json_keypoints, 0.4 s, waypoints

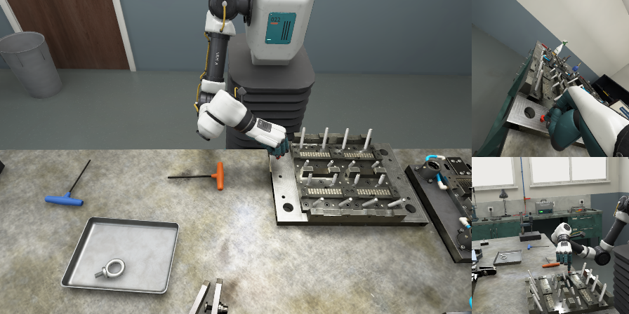R 448 -30 50, 8 30 -95, 24 92 31, 0, tips 21 44 80, 17 46 124, 6 44 75, -10 40 66, -22 39 60. Camera 1022 -208 686, -66 6 -75, 5 100 5
{"arm": {"points": [438.6, -65.8, 163.9, 445.5, -39.2, 46.7, 450.3, -20.9, 52.8], "thumb": [21.3, 44.1, 80.5], "index": [17.5, 46.1, 123.9], "middle": [6.3, 43.8, 74.6], "ring": [-9.8, 40.3, 66.1], "little": [-22.2, 38.8, 59.9]}}

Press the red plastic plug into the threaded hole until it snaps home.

{"arm": {"points": [438.0, -60.5, 162.6, 444.9, -33.9, 45.4, 449.8, -15.5, 51.5], "thumb": [21.3, 44.5, 80.6], "index": [16.9, 47.1, 124.4], "middle": [6.2, 43.7, 74.8], "ring": [-9.7, 40.4, 66.0], "little": [-22.5, 38.1, 60.6]}}
